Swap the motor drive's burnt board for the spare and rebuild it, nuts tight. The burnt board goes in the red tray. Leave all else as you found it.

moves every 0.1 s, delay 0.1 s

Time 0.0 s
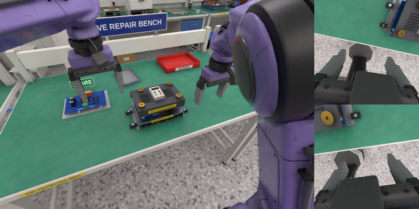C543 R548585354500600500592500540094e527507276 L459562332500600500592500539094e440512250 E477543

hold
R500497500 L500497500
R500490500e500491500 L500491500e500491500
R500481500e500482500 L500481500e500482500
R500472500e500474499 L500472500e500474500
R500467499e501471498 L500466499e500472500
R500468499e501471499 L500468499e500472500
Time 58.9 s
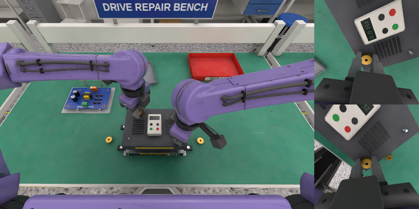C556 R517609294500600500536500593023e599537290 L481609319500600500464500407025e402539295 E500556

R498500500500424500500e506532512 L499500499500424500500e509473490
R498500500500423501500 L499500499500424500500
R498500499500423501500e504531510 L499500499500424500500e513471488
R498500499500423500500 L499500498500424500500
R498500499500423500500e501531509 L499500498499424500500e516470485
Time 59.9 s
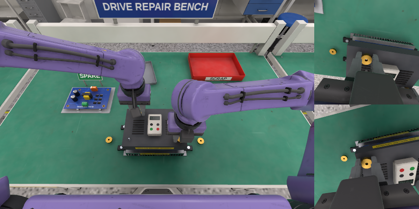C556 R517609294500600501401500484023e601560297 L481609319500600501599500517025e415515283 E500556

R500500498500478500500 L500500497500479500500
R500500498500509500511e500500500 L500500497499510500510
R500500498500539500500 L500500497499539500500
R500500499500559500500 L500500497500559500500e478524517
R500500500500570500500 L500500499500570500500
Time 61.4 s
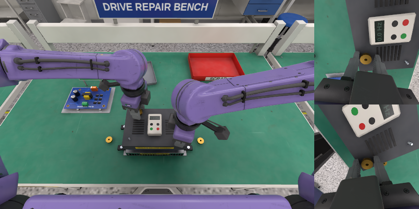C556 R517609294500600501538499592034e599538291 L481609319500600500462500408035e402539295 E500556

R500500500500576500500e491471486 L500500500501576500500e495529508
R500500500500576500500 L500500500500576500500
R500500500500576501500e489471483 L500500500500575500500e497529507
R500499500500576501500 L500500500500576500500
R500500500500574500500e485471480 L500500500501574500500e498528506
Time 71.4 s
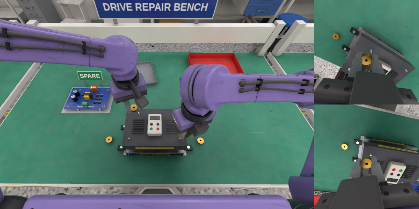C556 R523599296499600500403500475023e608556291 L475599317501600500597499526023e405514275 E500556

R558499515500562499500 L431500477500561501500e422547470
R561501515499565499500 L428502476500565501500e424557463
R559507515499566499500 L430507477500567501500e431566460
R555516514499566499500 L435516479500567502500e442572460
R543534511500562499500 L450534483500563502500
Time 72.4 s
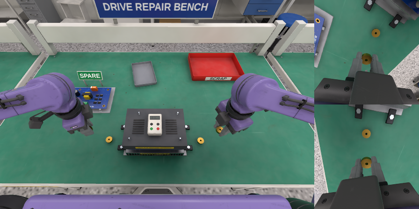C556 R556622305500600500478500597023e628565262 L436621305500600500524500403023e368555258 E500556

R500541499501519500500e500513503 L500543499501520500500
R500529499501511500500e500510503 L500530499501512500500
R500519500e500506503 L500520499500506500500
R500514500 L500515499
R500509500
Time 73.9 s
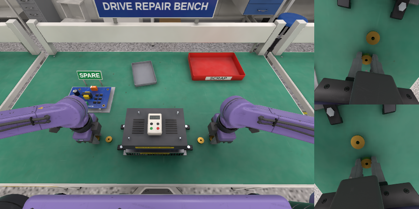C556 R556638305500600500500500600023e628568264 L436637305500600500500500400023e368557261 E500556

R500500500500500500513 L500500500500500500513
hold
hold
hold
R500497500 L500497500
R500490500 L500491500
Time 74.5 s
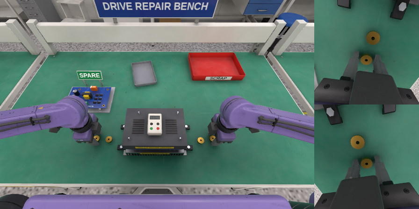C556 R556637305500600500500500600036e628568264 L436637304500600500500500400036e368557261 E500556

R500477500 L500480500
R500459500 L500462500
R500442500 L500445500
R499429500 L500431500
R495424499499504500500 L500425499500494500500
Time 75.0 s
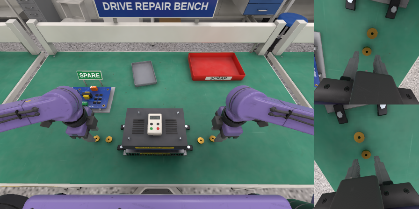C556 R556624305500600501500499600036e628565262 L436624305500600500500500400036e368556258 E500556

R484427499499512500500 L499427499500481500500
R468438498499524500528e482465530 L498437499499466500516e503482493
R448457498500539500500e469459545 L497455499499450500500e502489496
R431476497500551500500e456455554 L496473499499440500500e500497498
R421489497499559500500e444451556 L495488500499433500500e499501498
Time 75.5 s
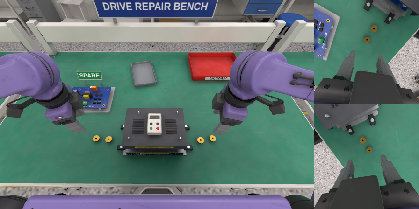C556 R542598304500600501536499593064e620549274 L435598304500600501546501411052e368549254 E500556

R417496497499562500500e434450551 L495496500499431499500e499503497
R416499497500563501500e426450543 L496499499500431499500e498505497
R418501496500562501500e422453532 L497500499500436500500e498504497
R424501496501557501500e425459522 L497500499500448500500
R435501497500549501500e433467512 L498500499500463500500
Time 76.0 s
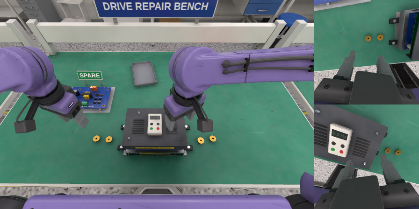C556 R510597303501600500594499535064e591529291 L434597304500600500598500482052e368550253 E500556

R451501498500537501500e450477506
R468501499500525501500e467486502 L500500500500491500500
R483501500
hold
hold
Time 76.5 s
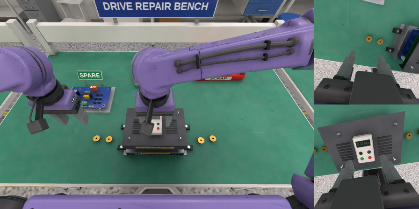C556 R496597303501600500600499501064e577523292 L433597304500600500600500500052e368550252 E500556

R499500500
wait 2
R500504503
R500510507
R500520509500501500500
R500528508
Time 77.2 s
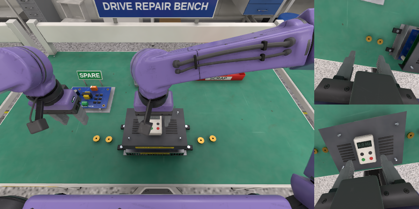C556 R496599304500600500600500500064e576524294 L433597304500600500600500500052e367550253 E500556

R499529505e497513511
R500524502
R500516501501500501500
R500508500501500501466
hold
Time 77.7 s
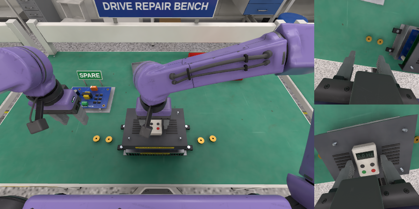C556 R496608306500600500600500499064e575528297 L433597304500600500600500500052e368550252 E500556

hold
hold
hold
R500494500
R500486500
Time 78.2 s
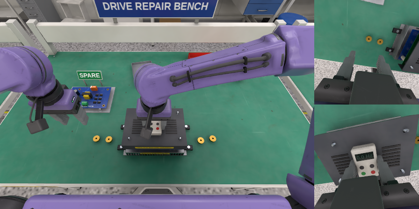C556 R496608306500600500600500499047e575528296 L433597304500600500600500500052e367550252 E500556

R500474500
R500464500e505488490 L501499499
R502457502e506487488 L506499499
R505454507e508488487 L513499499
R514463520e513494490 L529498499e512476519
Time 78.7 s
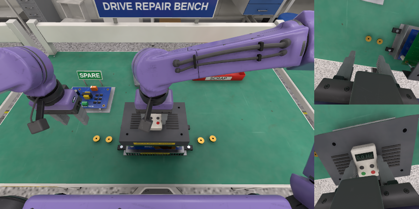C556 R496595306499600501600501499047e578523292 L435597304500600500600500500052e368549253 E500556

R525477534e519504496 L545497499
R536489549e524512500 L561497499
R544497559e525517503 L572497499
R548500564e523519504 L578497498
R548500565e519520505 L580496497
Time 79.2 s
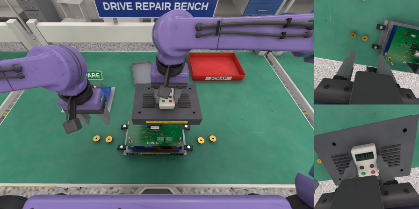C556 R509589325499600500600501500047e587527292 L457596304499600500600501500052e382530268 E500556

R548500566e515520506 L580496496
R547500566e510519507 L579496496
R548502566e505519509 L574497497
R548507565e501519511 L567498497
R543521559e500524513 L550503497
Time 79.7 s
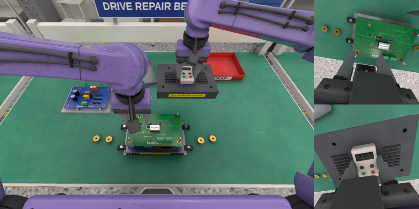C556 R529590351499600500600501499047e591535295 L488594303499600500600501500052e409518283 E500556

R536538550501499499500e499529515 L531508498
R524556535e501534515 L515509499
R513568520
R505570509
R501565502
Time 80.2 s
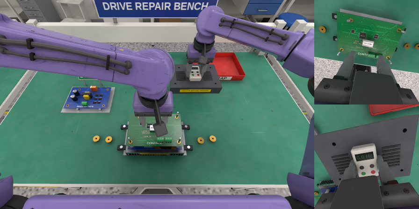C556 R539608365500600500600500500047e591545299 L496597302500600500600500500052e417517286 E500556

R499551500e501523506
R498536499
R498524499
R499517499
R499510499
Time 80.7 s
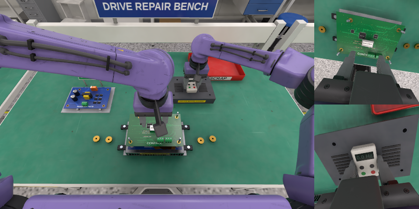C556 R539627366500600500600500500047e591554302 L496597302500600500600500500052e417518287 E500556

hold
R500501500
hold
hold
L500505501
L501512503
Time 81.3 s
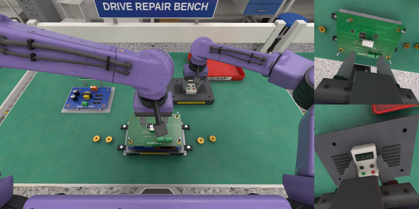C556 R539628366500600500600500500047e591555302 L496598302500600500600500500052e417518287 E500556

L501525507
L501535509e507515516
L501539508
L500537504
L500529502
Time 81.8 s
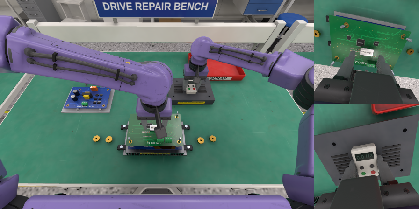C556 R539628366500600500600500500047e591555302 L496609305500600500600500500052e419521291 E500556

R500501500500500500517 L500521500
L500512500
hold
L500502500
R500499499 L500501499500501500468
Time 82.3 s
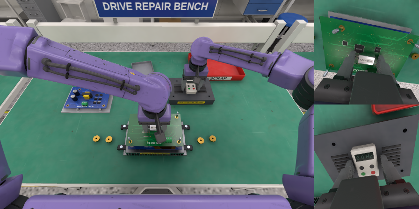C556 R539628366500600500600500500064e591555302 L496616305500600500600500500052e421524294 E500556

R500493499 L500500499
R500485500 L500499499
R500470500 L500492500
R500455499e501481495 L500484500e495497495
R497442494e502475492 L500471500e492493491
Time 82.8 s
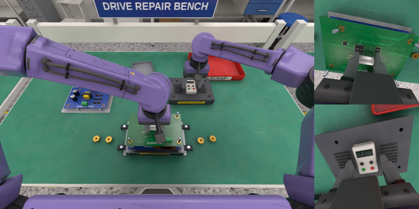C556 R539620366500600500600500500064e591551301 L496614305500600500600500499035e421523293 E500556

R494437486500500500468e503472489 L499463499e490490488
R487445470e506470486 L495459500
R480458455e510473483 L486463500
R474476443e511477483 L468474500
R470488436e510481484 L449486500
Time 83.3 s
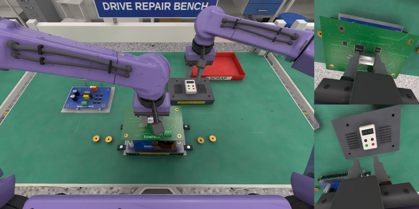C556 R533600354500600501600500500032e594540296 L492600305500600500600500499035e414519287 E500556

R468496432499501500500e508484486 L433495500499499500500
R468500431e504485489 L424499500
R470501435e501485491 L419500499
R473501440e497486493 L418500499500500501500
R479501453e496489496 L418501498
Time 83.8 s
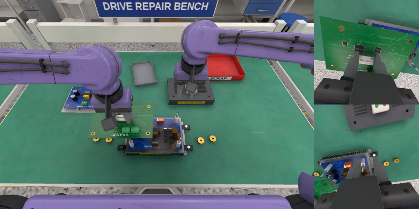C556 R521599328500600501600500499032e596534291 L463598306501600500600499500035e386528273 E500556

R485501467 L418501499
R492501481 L417501499
L418502499e460573448
L418502499e470581452
L418502499
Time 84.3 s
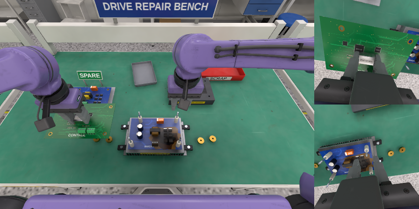C556 R518599319500600500600500499032e596532290 L430598306501600500600499499035e366555251 E500556

L417503500
L419507500
R500500500 L431523500e503550466
L447540500e506541469
L467559499e508538471
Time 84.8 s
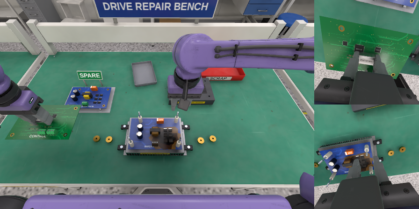C556 R517599319499600500600501499032e596532290 L401604306501600500600499499035e365580236 E500556

L483570499e511540476
L493572499e514541481
L499566499e515539485
L500551500e513531489
L501536500e510523493
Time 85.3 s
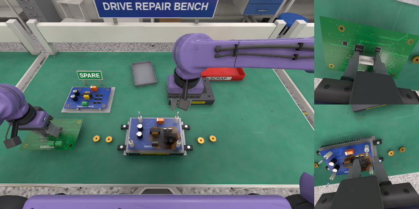C556 R517599319499600500600501499032e596532290 L396630305500600500600500500035e370595228 E500556

L501524500e507515494
L501516500e506511497
L501509500
hold
L500502500
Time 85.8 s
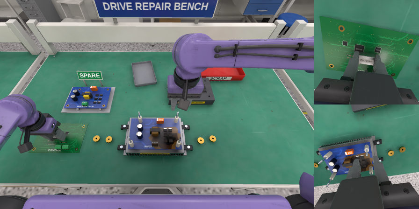C556 R517599319500600500600500499032e595532290 L396637306500600500600500500035e372600227 E500556

hold
hold
hold
L500501500500500500517
hold
hold
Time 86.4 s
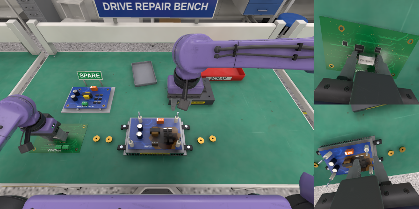C556 R517599319499600500600501499032e595532290 L396637306500600500600500500052e372600227 E500556

hold
L500495499
L500488499
L500473500
L500455500e487472510
L501438500e484463513
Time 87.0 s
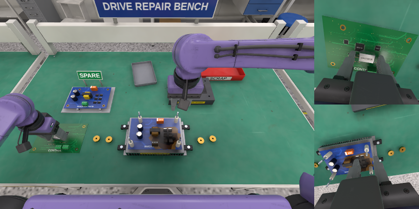C556 R517599319500600500600500499032e596532290 L396632305500600500600500500052e370595228 E500556

L502427500e484457516
L513426499e486454521
L530433496
L549449493499500500480
L566469490
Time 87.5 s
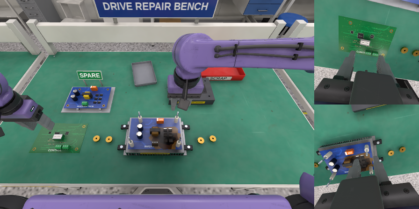C556 R517599319500600500600500499032e596532290 L401605305500600501600500500052e365578236 E500556

L576485489
L581495488
L582499488
L583500487
L583500487
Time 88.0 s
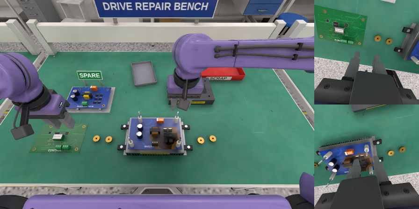C556 R517599319500600500600500499032e595532290 L431599301499600500600501500032e367554253 E500556

L584501487e541435557
L582501488e550443557
L579501488e556451553
L568501490e553462543
L552500492e543474531
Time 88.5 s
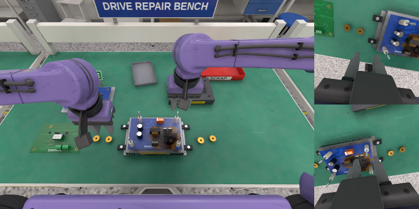C556 R517599319500600500600500499032e595531290 L464599296498600500600502500032e387530275 E500556

L534500495
hold
hold
L502500500
hold
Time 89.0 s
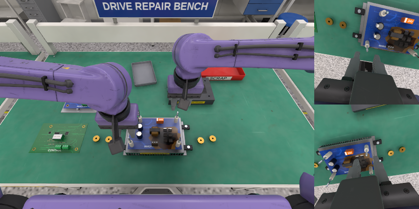C556 R517599319500600500600500499032e595532290 L475599294500600500600500500032e394527280 E500556

hold
R500507500 L500507500
R500516500 L500516500
R500531500 L500531500
R500542501e498518513 L500542500e505515518
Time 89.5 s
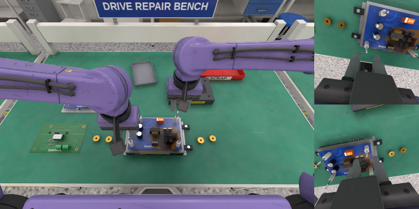C556 R517603319500600500600500499032e595533291 L475603294500600500600500500032e395528282 E500556

R500547501e497521514 L501547500e506518520
R500545501e497521514 L501545500e506518519
R500537500e497517511 L501537499501501499500e506515515
R500526499e498514508 L500526498
R500515499e499507504 L500515499
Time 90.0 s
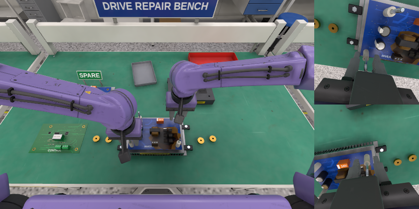C556 R517620319500600500600500500032e594540296 L475620294500600500600500499032e397534289 E500556

R500507499500500500476e499504502 L500507499500500500476
hold
hold
hold
R500499500 L500499500
R500492500 L500493500
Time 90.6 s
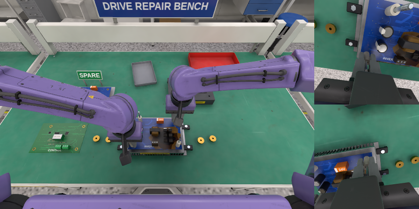C556 R517622319500600500600500499014e594541296 L475622294500600500600500499014e397535290 E500556

R500483500 L500484501
R500469500 L500470500
R500457500e503482489 L500458500e492484482
R500449499e503479487 L500450500e492483480
R501448500e503480486 L499448501e492484479
